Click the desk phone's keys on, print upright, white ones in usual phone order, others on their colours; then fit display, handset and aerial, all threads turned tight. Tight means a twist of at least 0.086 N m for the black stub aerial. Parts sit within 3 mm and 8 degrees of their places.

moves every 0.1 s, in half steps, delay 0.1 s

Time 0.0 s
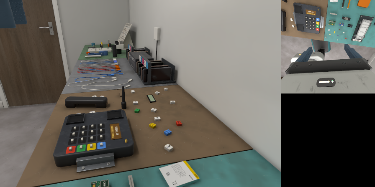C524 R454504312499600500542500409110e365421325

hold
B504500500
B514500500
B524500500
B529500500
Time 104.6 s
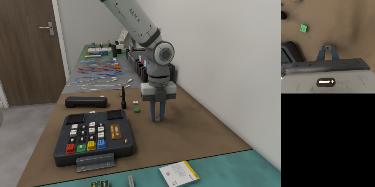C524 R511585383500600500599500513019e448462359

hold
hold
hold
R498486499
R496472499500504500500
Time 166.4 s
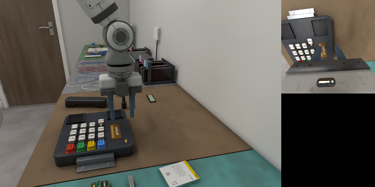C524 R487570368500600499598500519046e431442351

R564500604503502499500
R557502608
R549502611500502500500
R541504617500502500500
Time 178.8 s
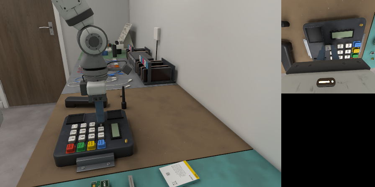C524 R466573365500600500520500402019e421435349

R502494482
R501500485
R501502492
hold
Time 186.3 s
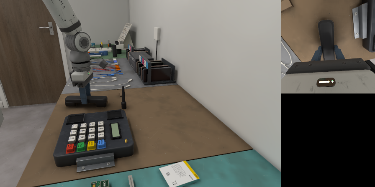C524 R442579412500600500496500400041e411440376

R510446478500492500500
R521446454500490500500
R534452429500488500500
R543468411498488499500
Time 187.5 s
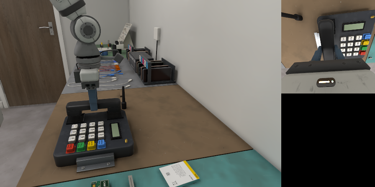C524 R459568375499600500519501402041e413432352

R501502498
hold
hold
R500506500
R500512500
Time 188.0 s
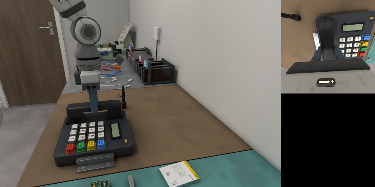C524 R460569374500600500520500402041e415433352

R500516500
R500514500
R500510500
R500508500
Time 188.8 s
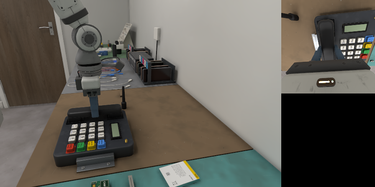C524 R460573374500600500520500402041e418434353

hold
hold
R500496500
R500486500
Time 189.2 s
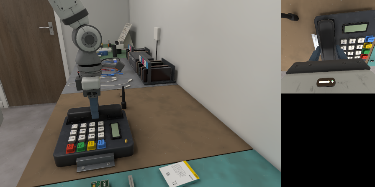C524 R460573374500600500520500402052e418434353

R500472500500498500485
R500454500500482500500
R504442506500466500500
R516436525500454500500
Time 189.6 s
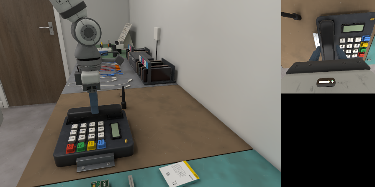C524 R460566375500600500529500404042e411431350

R530440547500444500500
R545462569498440499500
R555488584500442500500
R558502587500442500500
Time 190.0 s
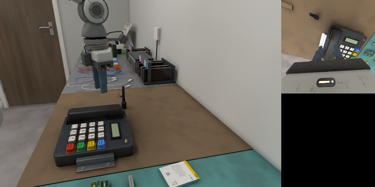C524 R467556386500600500565500424037e412432355

R554504579500442500500
R543506564501442498500
R533510550501444498500
R522512533500458500500
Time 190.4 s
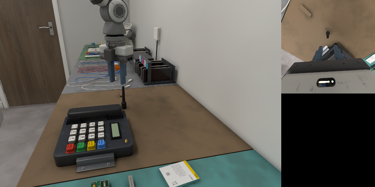C524 R477557401500600500589500453037e418437362

R511512517502476501500
R504508506503490499500
hold
R500498500500500500500
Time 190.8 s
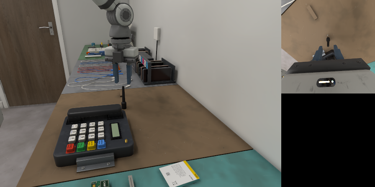C524 R480559405500600500597500474037e422441365

hold
hold
R498528499
R500554500
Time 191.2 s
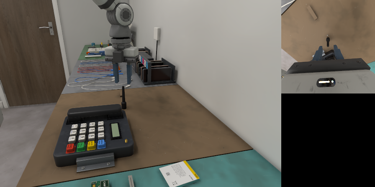C524 R481559406500600500597500474037e422441365

R502566501
R501564498
R499564497
R500560500
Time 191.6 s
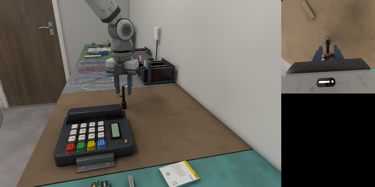C524 R481572405500600500596500474037e427446369

R500544500
R500526500
R500512500
hold
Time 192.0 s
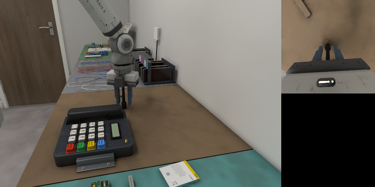C524 R481581405500600500596500474037e432451372

hold
R500498500500500500475
hold
hold
hold
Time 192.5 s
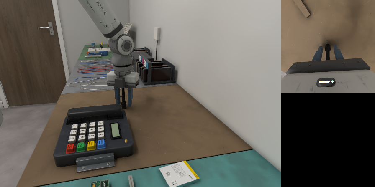C524 R481582405500600500596500474036e432451372

hold
hold
hold
hold
R498486499500500500490
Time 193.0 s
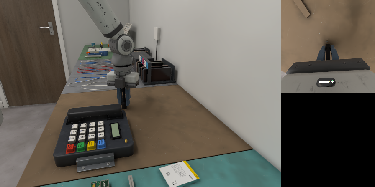C524 R481582405500600500596500474018e432451372

R501472496500496500500
R508454484500478500500
R518442468500458500500
R531442439498440499500
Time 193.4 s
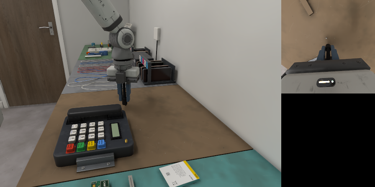C524 R482573402500600500599500490018e429447367

R543452409498430499500
R543468388500426500500
R534482376500424500500
R515492371498422499500
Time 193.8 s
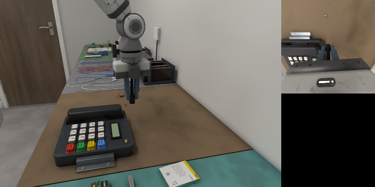C524 R491566380499600501591500542018e429442354

R498498372498422499500
R480502380498424499500
R471504392498424499500
R468506412498424499500
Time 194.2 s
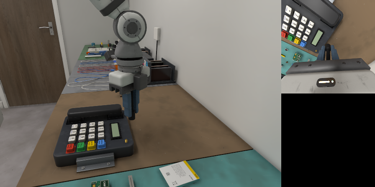C524 R489566357500600500559500580018e428439344

R473508433498428499500
R480512456498446499500
R487512476500466500500
R495506490500484500500
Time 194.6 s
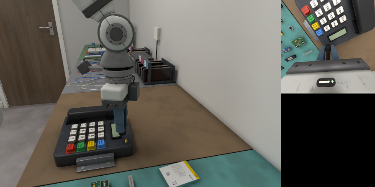C524 R484568344500600500518500598018e426436337

hold
hold
hold
R511504500
R519510500
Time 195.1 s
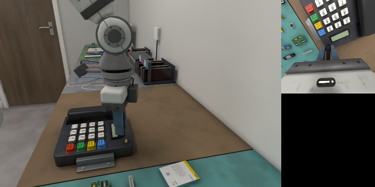C524 R484568343500600500514500599018e427437337

R515512499
R507510498
R503508499
R500510500
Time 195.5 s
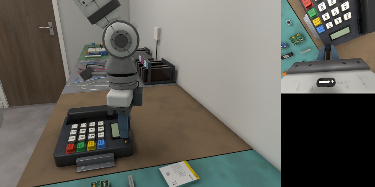C524 R486570343500600500514500599018e429439337

R500512500
R500514500
hold
hold
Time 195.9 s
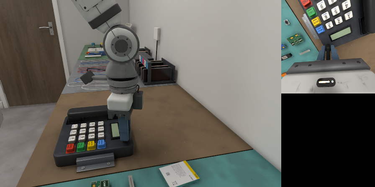C524 R486573343500600500514500599018e431440337

R501504498500550500500
R501502498500600500500
R501502498500618500500
R501502498500620500500
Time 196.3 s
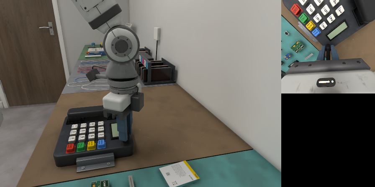C524 R486573343500600500547500588018e431440337

R501502498500622500500
R501502498500622500500
R501502498500620500500
R501502498501620498500
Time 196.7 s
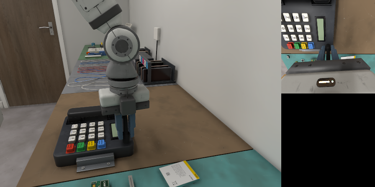C524 R486573343500600500600500508018e431440337

R501502498501622498500
R501502498503622499500
R501502498503622499500
R499502497501622498500
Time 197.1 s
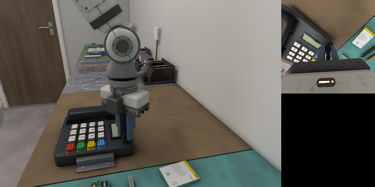C524 R487573343500600500568500427018e431440337

R499502497501622498500
R498502499501620498500
R498502499501620498500
R498502499501622498500
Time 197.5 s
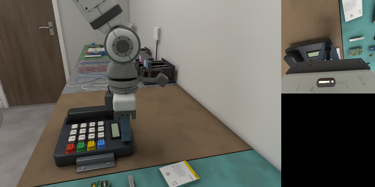C524 R487573343500600500486500401018e431440337

R500502500501622498500
R500502500501622498500
R500502500501622498500
R500504500501620498500
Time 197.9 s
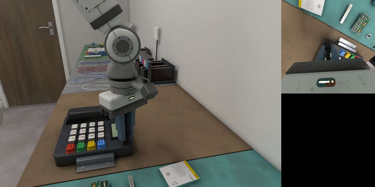C524 R487573343499600500420499440018e431440337

R500504500501620498500
R500504500501622498500
R500504500501622498500
R500504500501622498500
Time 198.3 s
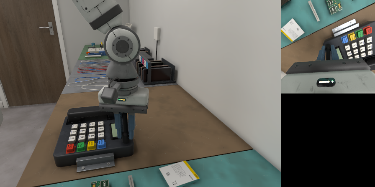C524 R486573343499600500406499535018e431440337

R500504500501622498500
R500504500501612498500
R500504500501570498500
R500504500501528498500
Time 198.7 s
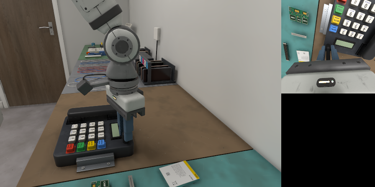C524 R486573343500600500462500592018e431440337

hold
hold
R500504500500500500510
R500504500500500500506
hold
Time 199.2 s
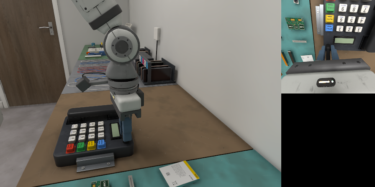C524 R486573343499600500467500595018e431440337

hold
R500498500501492498500
R500496500501450498500
R501496498498404499500
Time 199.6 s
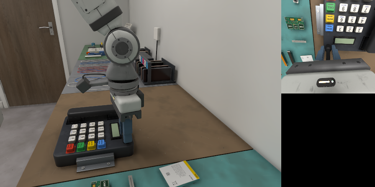C524 R486573343500600500465500594024e431440337

R501498498498384499500
R500498500500380500500
R500500500500380500500
R500500500500380500500
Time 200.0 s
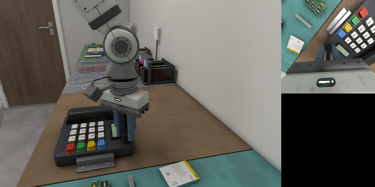C524 R486573343500600500409500542024e431440337

R500500500498380499500
R500500500498380499500
R500500500500380500500
R500500500500380500500
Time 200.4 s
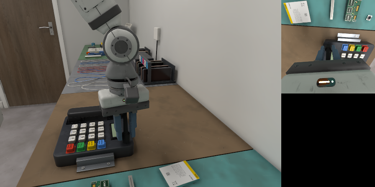C524 R486573343500600500416500446024e431440337

R500500500500380500500
R500498500498380499500
R500500500498380499500
R500500500498380499500
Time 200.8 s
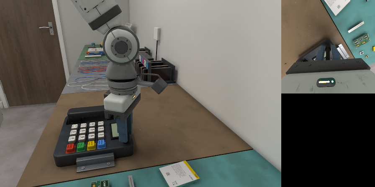C524 R487573343500600500490500401024e431440337

R500500500500380500500
R500500500499380502500
R500500500498380499500
R500500500498380499500
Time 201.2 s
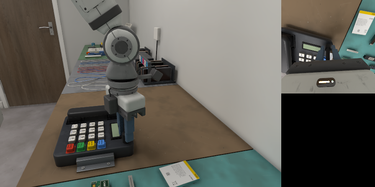C524 R487573343500600500563500422024e431440337

R498498499500380500500
R500498500500380500500
R500500500500380500500
R500500500498380499500
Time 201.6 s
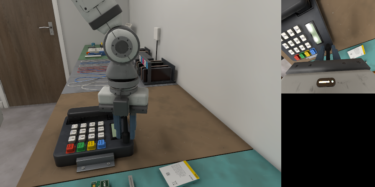C524 R487573343500600500599500512024e431440337

R500500500498380499500
R500500500500380500500
R500500500500380500500
R500500500500388500488
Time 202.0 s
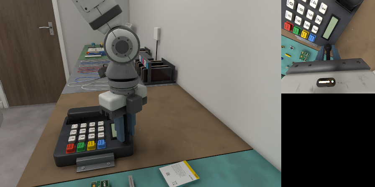C524 R487573343500600500553500585024e431440337

R500498500500430500500
R500500500500474500500
hold
R500500500500508500500
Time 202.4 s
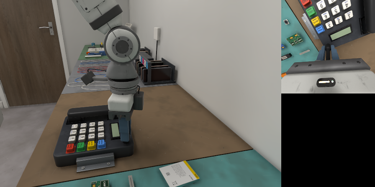C524 R487573343500600500513500599019e431440337

R500500500500550500500
R500500500501596498500
R500500500501616498490
R500500500502620501500
